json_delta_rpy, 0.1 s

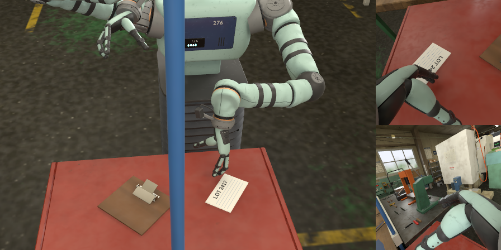R 478 -252 407, 84 30 -46, 39 -92 11, 81, tips 13 -10 103, 18 89 104, 3 90 105. L 502 -53 50, -19 -55 -82, -72 -48 49, 81, tips 13 10 103, 18 -89 104, 3 -89 105. Camera 1402 -209 909, -78 9 -63, 11 99 0

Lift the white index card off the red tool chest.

{"right": {"position": {"x": -0.2, "y": -0.4, "z": 0.1}}, "left": {"position": {"x": 14.5, "y": 6.5, "z": -4.5}, "rotation": {"roll": 7.3, "pitch": -0.8, "yaw": 2.1}}}
